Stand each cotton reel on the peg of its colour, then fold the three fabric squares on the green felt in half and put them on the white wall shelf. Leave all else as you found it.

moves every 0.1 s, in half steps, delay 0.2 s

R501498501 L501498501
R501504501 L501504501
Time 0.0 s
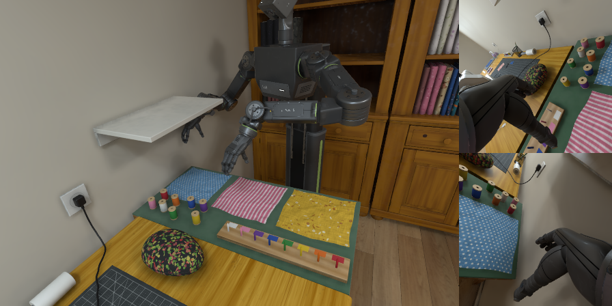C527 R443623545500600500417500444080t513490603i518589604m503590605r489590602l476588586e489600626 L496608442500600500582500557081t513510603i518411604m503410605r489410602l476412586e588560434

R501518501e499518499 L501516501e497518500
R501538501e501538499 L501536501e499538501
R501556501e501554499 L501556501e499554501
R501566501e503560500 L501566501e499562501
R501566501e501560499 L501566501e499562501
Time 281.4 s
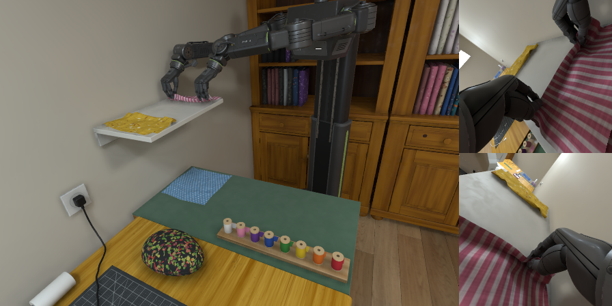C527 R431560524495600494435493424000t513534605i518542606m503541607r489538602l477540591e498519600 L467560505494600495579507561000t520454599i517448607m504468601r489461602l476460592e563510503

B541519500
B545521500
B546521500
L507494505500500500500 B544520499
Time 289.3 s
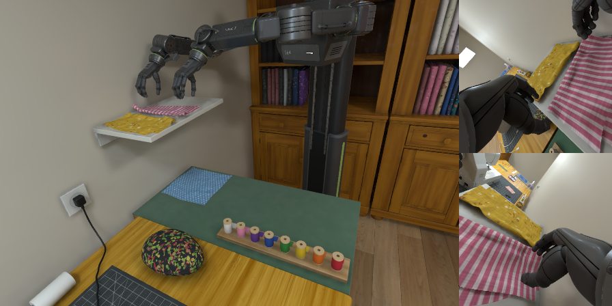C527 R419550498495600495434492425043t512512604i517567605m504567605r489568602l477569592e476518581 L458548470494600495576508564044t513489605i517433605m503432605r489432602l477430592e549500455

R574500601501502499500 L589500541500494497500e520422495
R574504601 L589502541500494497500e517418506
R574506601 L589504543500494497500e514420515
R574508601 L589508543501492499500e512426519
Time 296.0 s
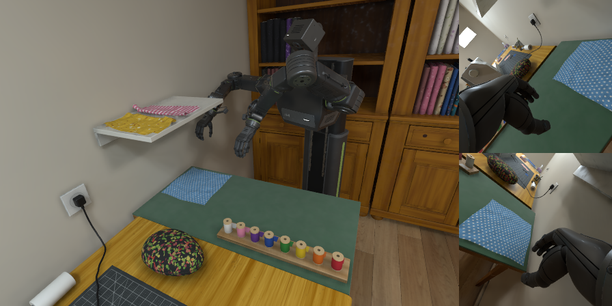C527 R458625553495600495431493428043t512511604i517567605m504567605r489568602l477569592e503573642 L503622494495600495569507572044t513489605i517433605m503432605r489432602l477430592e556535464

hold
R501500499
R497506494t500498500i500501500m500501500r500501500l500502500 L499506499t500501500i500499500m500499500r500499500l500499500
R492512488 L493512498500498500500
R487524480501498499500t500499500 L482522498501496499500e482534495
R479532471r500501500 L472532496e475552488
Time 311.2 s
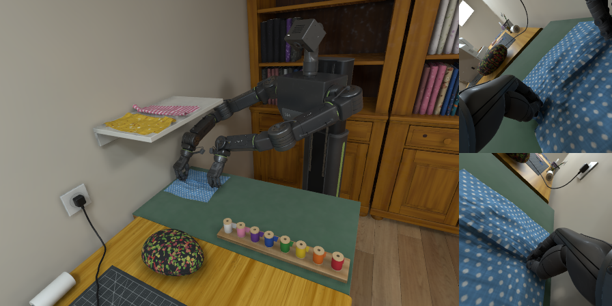C527 R428663516500600499439499421000t514533603i518543606m504545605r489538602l477540592e482604595 L467663496499600499554501584000t514454599i518452606m504466599r490461602l477460592e543600478

hold
R501504501 L500504503
R501498501 L501498501t504477483
R501492501 L501494501e496488498
R503486500 L501488501e494482497
R503482500 L501482501e494476497
R504478499 L503478500e493474495
R504482499 L504482499e494480497
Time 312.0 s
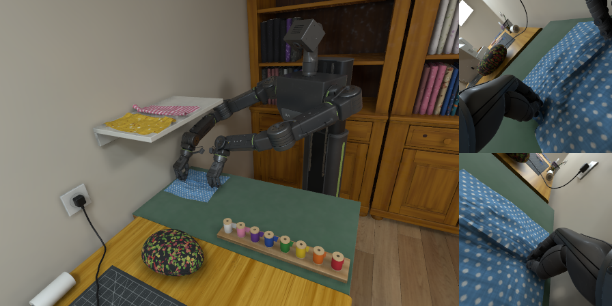C527 R427663516500600499439500421000t514533603i519543606m504545604r489538602l477540592e481603596 L467663496500600499554501584000t515454599i518452606m505466600r490461602l477460592e543598478

Le497490500
hold
hold
R503498500 L503498500
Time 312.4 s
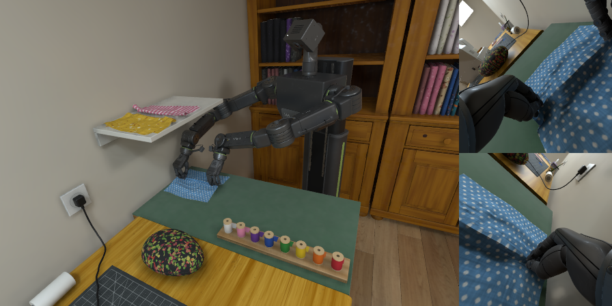C527 R428660516500600499439499421000t514533603i519543606m504545604r489538602l477540592e481602597 L467661496500600500554501584000t515454599i518452606m505466600r490461602l477460592e542595477

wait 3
Rt504535479 Lt503478484i498524488
Rt503530483i496478488m500494496r500504500l499503501 Lt502483489i498521490m500498502r499497500l499498500
Rt500511495i499496497m499506499r498516502l497512502 Lt500503500i499505497m499486505r499491501l497489501
Rt498486502i499517501m499516501r500524501l499522501 Lt498527505i500488499m500476505r499478501l498479501
Rt498479502i500519500m499519501r500520500l501522499 Lt498533505i500486499m500471505r500478500l500479500
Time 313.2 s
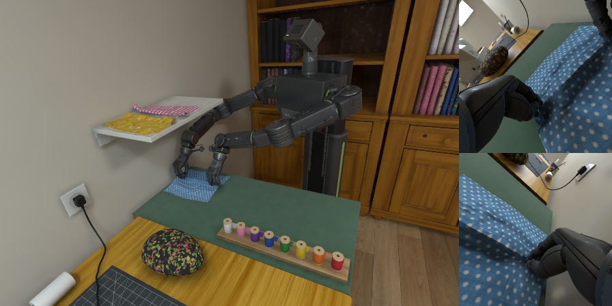C527 R428660516500600499439499421000t515533603i519544606m504545604r489540602l476541592e481602597 L467660496500600500554500584000t514454599i518452606m504466600r490460602l476459592e542595477

Rt498475502i499519499m500516501 Lt498529505i500484500m499479503l502485499
Rt499487500i499511498m500508500r501508499l501507499 Lm499489501r501491499l501492499
Rt500496500i499505499l501505499 Ll502495499
hold
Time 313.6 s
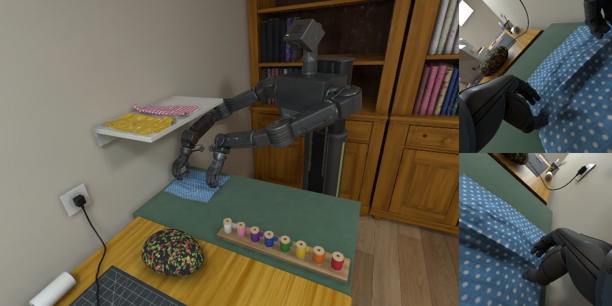C527 R428660516500600499439499421037t512514605i518563606m503565605r489562603l476564592e481602597 L467660496500600500554500584035t513484604i518437605m504437605r489437603l476436592e542595477

hold
Ll500499500
L501498499
R501498499 L500498497
R502498496 L499498496
R500498494 L497498494
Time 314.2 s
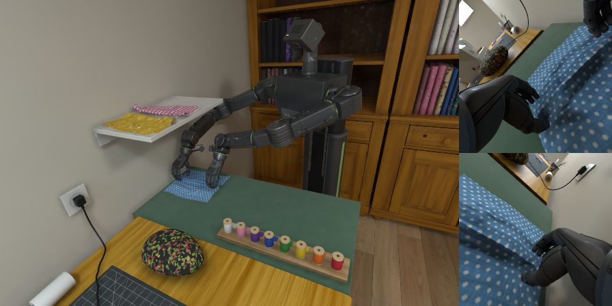C527 R428660516500600499439499421040t512513605i517566605m503566605r490566603l477568591e481602597 L467660496500600500554500584040t512487605i518434605m503434606r490434602l477432592e542595477

R499498493 L496498493e501510507
R499498493 L496498493e501512507
R499498493 L496498493e501512507
R500498494 L495498494e501512510
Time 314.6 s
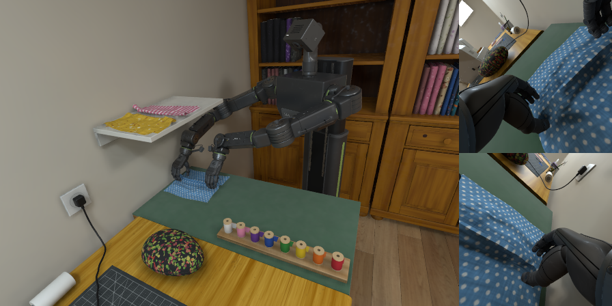C527 R427661515500600499439499421040t512513605i517566605m503566605r490566603l477568591e481602596 L466660495500600500554500584040t512487605i518434605m503434606r490434602l477432592e542595477

L495498494e500506508
R502498496501500499500
R500498497 L499498496
hold
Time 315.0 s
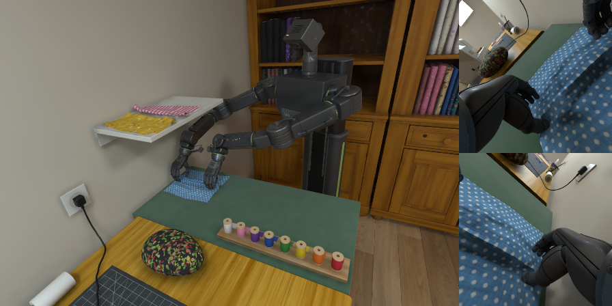C527 R427660514500600499439499421040t512513605i517566605m503566605r490566603l477568591e481602595 L465660494500600500554500584040t512487605i518434605m503434606r490434602l477432592e543597478

hold
hold
Rt500502500r500499500l500498500
Rt500504500i500499500m500499500r500498500 L504500502t500502500i500498500m500498500r500498500l500498500
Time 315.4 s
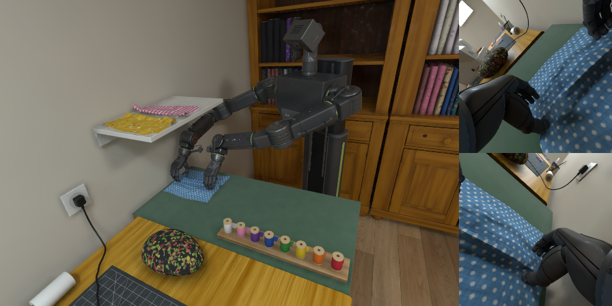C527 R427660514501600500439500421040t512513605i517566605m503566605r490566603l477568591e481602594 L464660494500600500554500584040t512487605i518434605m503434606r490434602l477432592e542597478

R504498502t501509499i500497500m500498500 L507500505
R504500502t500502500i500499500m500499500 L505502506
R504504502t500498500i500499500m500499500 L505504506
R504508502 L506508503
R503512500 L504512502
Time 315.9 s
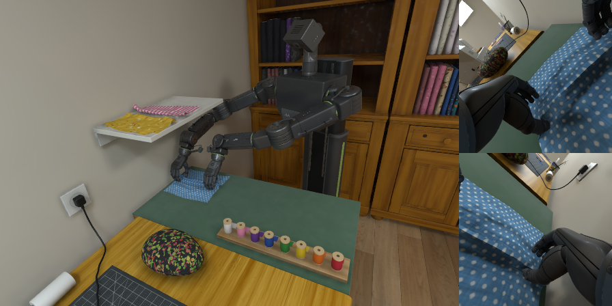C527 R427661514501600500439500421033t513518604i517564605m503565605r490565603l477566591e481602594 L464661494500600500554501584044t512489605i518433605m503433606r490432602l477430592e542597478

R503512500 L504514499
R503514500 L503514500
R503512500 L503512500
R503510500 L503510500
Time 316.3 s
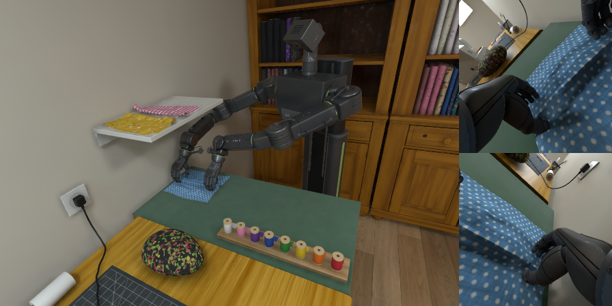C527 R427663514501600500439500421036t513515604i517564605m504564605r490565603l477566591e481603594 L465663495500600500554500584044t512489605i518433605m503433606r490432602l477430592e543598479

hold
hold
R503506500500500500500
hold
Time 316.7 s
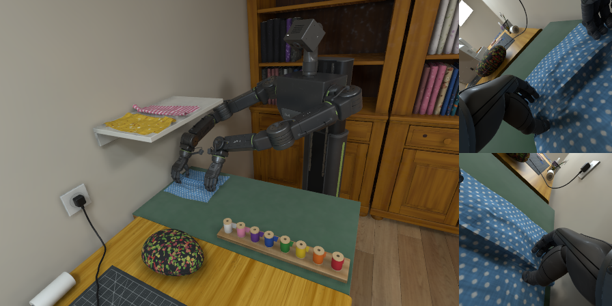C527 R427663514500600500439500421036t512515604i517564605m503564605r490565603l477566591e481604593 L465664495500600499554501584044t512489605i518433605m503432605r490432602l477430592e543599480

Rt500499500i501500501
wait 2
Rt500502500i501497500m500498500r500496500l500496500 L503506500t500497500i500503500m500503500r500503500l500503500
Rt500505500i500494500m500495500r500494500l500494500 Lt500495500i500505500m500505500r500505500l500505500
Rl500494500 Lr500505500l500505500
Ri500494500m500495500r500494500l500494500 Li500505500m500505500r500505500l500505500
Rt500505500i500498499m500495500r500494500l500495500 Li500506500m500501500r500505500l500505500
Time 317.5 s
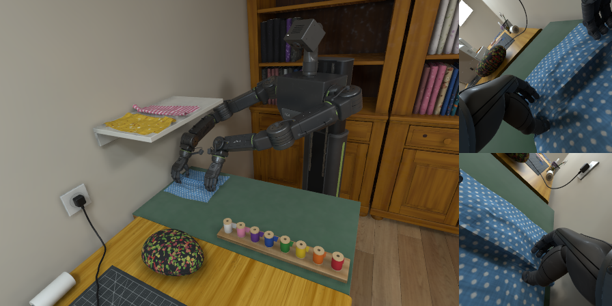C527 R427663514500600499439499421035t513515604i517563606m503562605r490561603l477563591e481604593 L465664495500600499554501584043t512489605i518434605m503433605r490435602l477433592e543599480

Rt500505500m500495500r500494500l500495500 Lr500506500l500505500
Rt500505500m500495500r500494499l500495500 Lt500499500i500506500r500505500l500505500
Rt500506500m500495500r500494499l500495500 Li500507500r500506500l500505500
Rm500495500r500494500l500495500 L503508500501500499500t500499500i500503500r500503500l500503500
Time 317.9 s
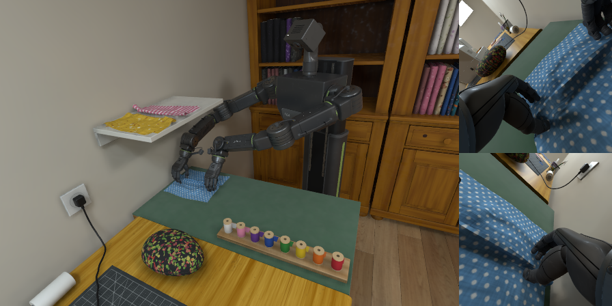C527 R427663514500600499439499421028t512519605i517562605m504556605r490554603l477556591e481604593 L465663495500600499554501584040t512488605i518438606m503433605r490441602l477439592e543599480

Rt501502500m500495500l500495500 Lt501481497i499511497m500505499r500499500l500499500
Ri500501500m500494499r500495500l500495500 Lt503465489i499519493m500510497l500499500
Rt501510498i500498500m500498499r500503500l500502500 Lt505457481i499526490m500513496r500499500
Rt503526492i500489498m500494497r500505500l501504500 Lt504469484i499523492m500512497r500503500l500503500
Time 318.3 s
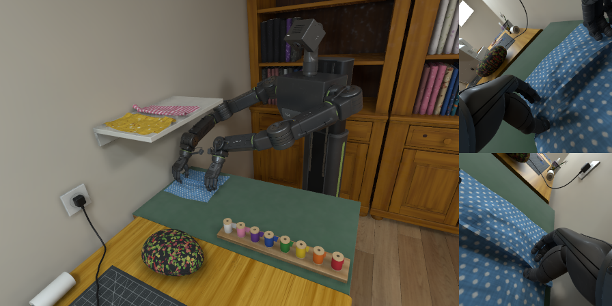C527 R427663514501600500439500421025t512519605i517561605m503553606r490548602l476550591e481604593 L465663494499600499554501584037t513486605i518440606m503435605r490446602l477443592e543599480

Rt505540482i500481495m500492496 Lt503480489m500510498r500505500l500505500
Rt506542477i500480493m500491495r500502500 Lt503483491i498518493m500506499r500506500l500506500
Rt504524485i500484494m501491497r500498500l500499500 Lt504483491i498520492m500505500r500506500l500506500
Rm501490496r500497500l500498500 Lt504482489i499521491m501506499r500505500l500505500
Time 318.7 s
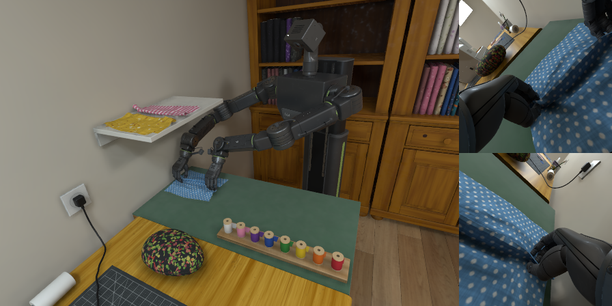C527 R427664514501600500439500421000t514539600i517553604m503547603r490551602l477552592e481604593 L465664495500600500554501584000t513458597i518451603m503449602r490447602l476445592e543599480

Rt503523485l500497500 Lt505481489i499522491m501506499r500504500l500504500
Rt503523485i498483494m500489496r500497500l500497500 Lt505480488i498523490m501507498r500504500l501504500
Rt503524484i498482493 Lt505479487i498524489
Rm501489495l500498500 Lt504478486m500508497r500503500l500503500
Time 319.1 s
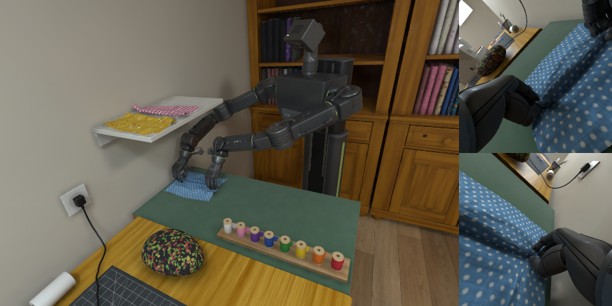C527 R427664514500600499439500421000t515541599i519553604m503547604r490549602l477550592e481604593 L465664495500600500554501584000t513459598i518452605m504451603r490453603l476451592e543599480

Rt503525483i499481492m502489495r500498500l500498500 Lt504477485i497525488m500508496l500503500
Rm502489495 Lr500502499
Lt505476485m500508496
Li497525487m500509496r500502500l500501500
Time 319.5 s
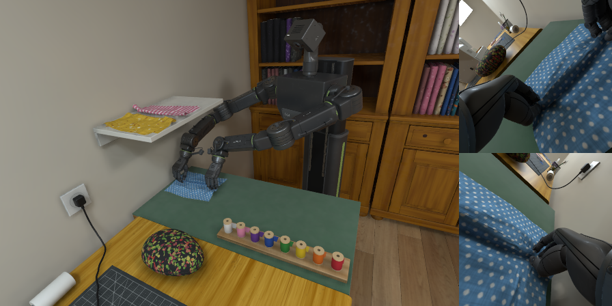C527 R427664514500600499439500421000t515542600i518553604m502545604r490546602l477548592e481604593 L465664495500600500554501584000t513459599i518453605m504452604r490456603l477455592e543599480

Ri497481492 Lt505475484
Rl500499500 Li497526487l500501500
hold
Ri499480492m502489495r500499500 Li497527487r500501500l500501500
